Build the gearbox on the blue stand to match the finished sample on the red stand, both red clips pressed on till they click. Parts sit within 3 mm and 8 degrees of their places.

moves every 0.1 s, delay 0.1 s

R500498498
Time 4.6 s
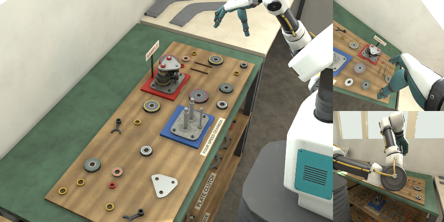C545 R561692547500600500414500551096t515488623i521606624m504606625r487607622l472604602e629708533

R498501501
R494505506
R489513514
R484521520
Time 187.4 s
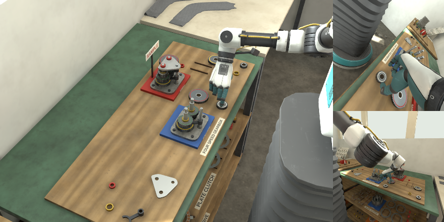C545 R557753524501600500472500404067t517500624i519599625m505565617r490540566l478539560e627682512

Rt498492499i503505499m501528502
Ri502503499m500511499
Rm500506499
R500499499t500512502i500489501m500489500
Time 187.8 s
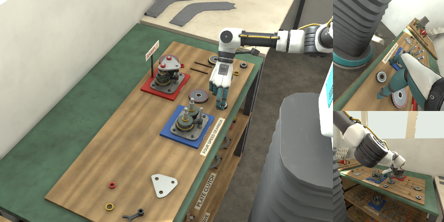C545 R557753524501600500472500404096t515488623i524605624m506605625r490540566l478539560e627682512

R500501499t500516501i500485501m500488500
R500503499501500501500t500514501i500487500m500488500
R499504499t500510500i500489500m500488500
R500507499t500511500i500490500m500488500
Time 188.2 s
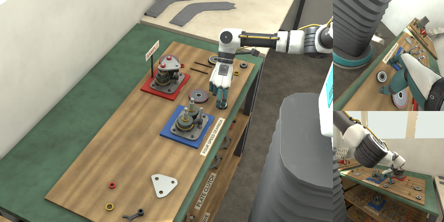C545 R557754524500600500472500404073t515504625i523590625m506592625r490540566l478539560e627682512

R500511499t500506500i500495500m500494500
R500513499t500504500i500496500m500495500
R499512499t500500499i500499500m500499500
R499508499t500505500i500497500m500496500r500500499l500501499
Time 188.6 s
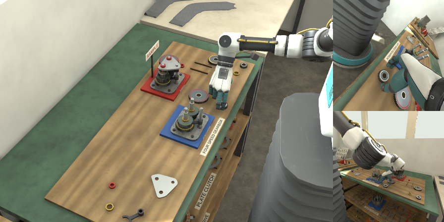C545 R557759524500600500472500404056t515511625i523582626m506582625r490540566l478539560e624686509

R500505499t500501500i500499500m500498500r499500500
Rt500508500i500495500m500495499r500500499
Rt500499500i501500500m500501500r500500501l501500501
Ri500501500m500501500
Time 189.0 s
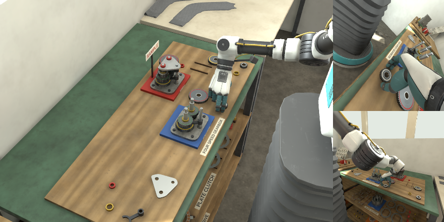C545 R557761524500600500472500404047t515516624i523578626m506578625r490540565l478540559e623687508

Rt500497500
hold
Rt500505500i500495500m500495500
hold
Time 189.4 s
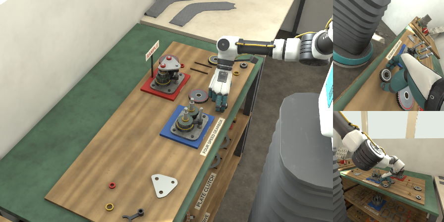C545 R557761524500600501472500404050t515514624i523579626m506579625r490540567l479539560e623686508

Rt500505500i500495500m500495500
Rt500504500i500495500m500495500
Rt500504500i500495500m500495500
Rt500504500i500494500m500495500
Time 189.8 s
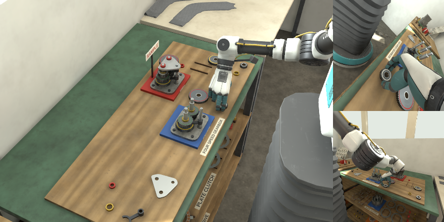C545 R557761524500600501472500404038t515519625i524572626m506572625r490540567l479539560e623686508

Rt500499500i500499500m500495500
Rt500505499i500497499m500498499r500500499l500500499
R500499500t501511498i499495499m500497499r500500497l500500497
Rt501514497i499494499m500496498
Rm500495498r500500497l501500497
Rt501513497i499492498m500494498r500500497
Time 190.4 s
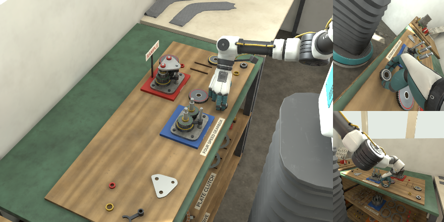C545 R557761524500600501472500404035t515521624i524571626m506570625r490540564l479539557e623686508

Rt501513498m500493498r500500497l501500498
Rr500500497l500500498
Rt501514497r500500497l500500498
Rt501515497l500500498
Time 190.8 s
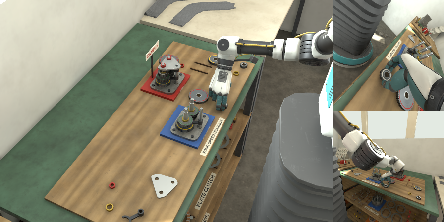C545 R557761524500600501472500404035t515521624i524571625m506570625r490540560l479540554e623686508

R500497499r500501497l500501498
R500494499l500501498
R500489499
R500483499
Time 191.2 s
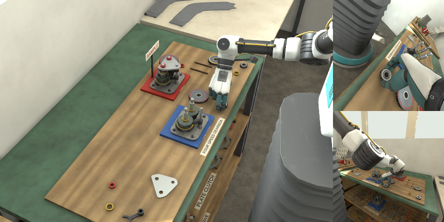C545 R557760524500600501472500404035t515521624i524571625m506570625r490541557l479541552e624686509

R496476495500502500500r499501499l500501499
R490469490500506500500
R482464483499510500500
R475460477499513500500r500502499
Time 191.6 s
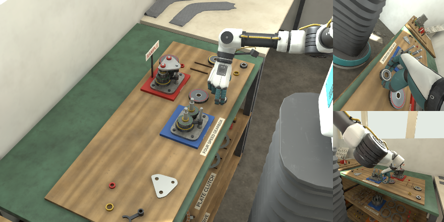C545 R553749521500600501465500406035t515521624i524571625m506570625r490541556l478542551e629680513

R471457472500515500500
R469457471500517500500
R468460470499518500500
R466463469499518500500
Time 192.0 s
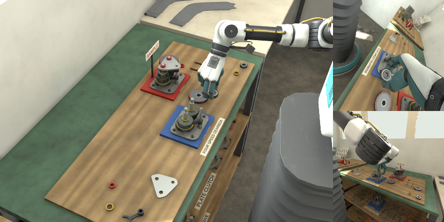C545 R541732510500600500444500417035t515521624i524571625m506570625r490543556l478542551e629679515

R464473466500519500500
R462487464500520501500
R463499466500520501500
R469506471500517500500
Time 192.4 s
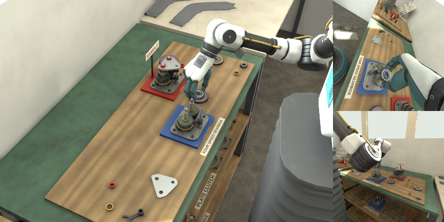C545 R526726497499600500424499435035t515521624i524571625m506570625r490543556l478542551e618694499

R478509479500512500500
R487509487500507500500
R494506493
R498502497501501500500
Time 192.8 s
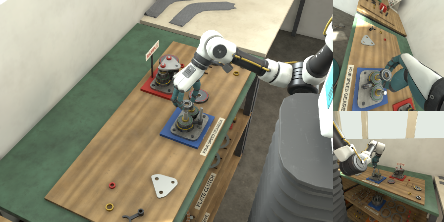C545 R519729491500600499417499445035t515521624i524571625m506570625r490543556l478542551e611701485

hold
hold
hold
hold
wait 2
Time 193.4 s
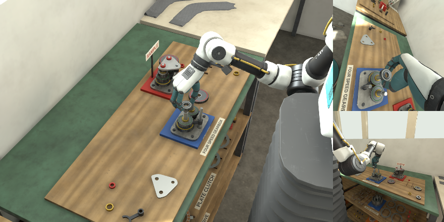C545 R519730491500600500416500445035t515521624i524571625m506570625r490543556l478542551e611701485

hold
hold
R500499500
hold
R500499499
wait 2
R500504499
R500509499
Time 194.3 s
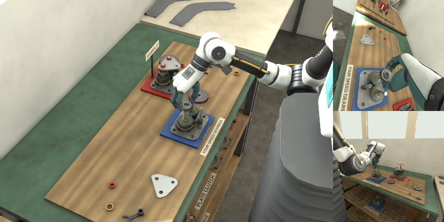C545 R519730491500600500416500445035t515521624i524571625m506570625r490543556l478542551e611702484

R501512498
R501512499
R500512499500500500500
R500513499
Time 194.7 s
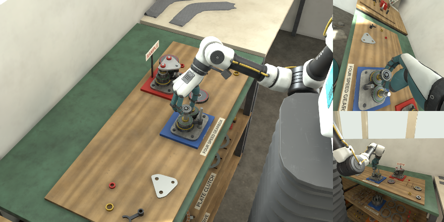C545 R519736491500600500417500445035t515521624i524571625m506570625r490543556l478542551e612702483

R500514499
R500514499500500500500
R500511499
R500507499
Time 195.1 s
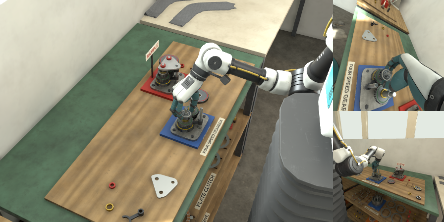C545 R519742491500600500417500445035t515521624i524571625m506570625r490543556l478542551e612703481

hold
hold
hold
R500499499t500508499i500496499m500497499
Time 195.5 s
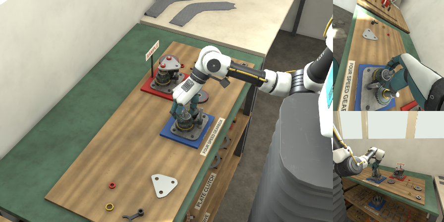C545 R519743491500600500417500445035t515521624i524571625m506570625r490543556l478542551e612703480

Rt500499500i500499500m500499500
Rt500498500i500502500m500502500
Rt500496500i500504500m500504500
Rt500496500i500505500m500505500
Rt500497500m500505500
